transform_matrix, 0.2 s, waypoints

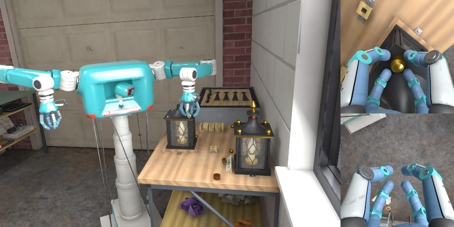R 317 -377 225, 0 0 -100, 40 -92 0, 22, tips 0 -18 123, 18 0 124, 0 18 124, -17 0 123. L 439 301 208, 0 0 -100, 77 -64 -1, 33, tips 0 23 123, 23 0 123, 0 -23 123, -23 0 123. Base. Camera 1685 -244 645, -90 32 -30, 35 94 -6
right matrix: 0.918 0.397 0.001 0.317 0.397 -0.918 0.003 -0.377 0.002 -0.002 -1.000 0.225; gripper: 0.022; thumb: 0.000 -0.018 0.123; index: 0.018 0.000 0.124; middle: 0.000 0.018 0.124; ring: -0.017 0.000 0.123
left matrix: 0.640 0.768 -0.004 0.439 0.768 -0.640 0.004 0.301 0.000 -0.005 -1.000 0.208; gripper: 0.033; thumb: 0.000 0.023 0.123; index: 0.023 0.000 0.123; middle: 0.000 -0.023 0.123; ring: -0.023 0.000 0.123
base: 0.000 0.000 0.000

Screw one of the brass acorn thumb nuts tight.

right matrix: 0.918 0.396 0.001 0.317 0.396 -0.918 0.003 -0.377 0.002 -0.002 -1.000 0.226; index: 0.018 0.000 0.123; middle: 0.000 0.019 0.123; ring: -0.018 0.000 0.123
left matrix: -0.211 0.977 -0.006 0.439 0.977 0.212 0.007 0.301 0.008 -0.005 -1.000 0.208; thumb: 0.000 0.022 0.122; middle: 0.000 -0.023 0.122; ring: -0.022 0.000 0.122
base: 0.001 0.000 0.000
